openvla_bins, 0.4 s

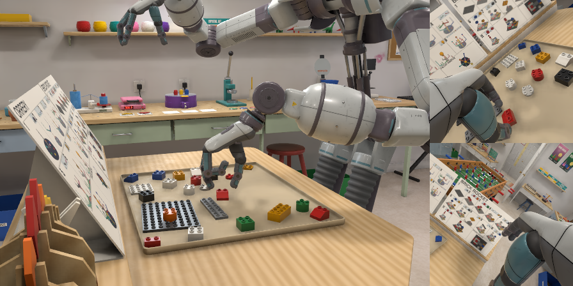R -247 -360 1434, 1 97 22, -90 10 -42, 119, tips 21 -14 152, 30 130 154, 6 130 155. L 19 103 1084, 1 98 22, 100 -3 8, 24, tips 22 -27 153, 22 -89 154, 9 -54 93. Camera 390, -1 -98 -22

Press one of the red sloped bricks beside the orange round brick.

128 128 128 128 128 128 255 128 128 128 128 128 128 128 128 128 128 140 130 128 128 128 51 128 128 128 128 128 128 128 128 128
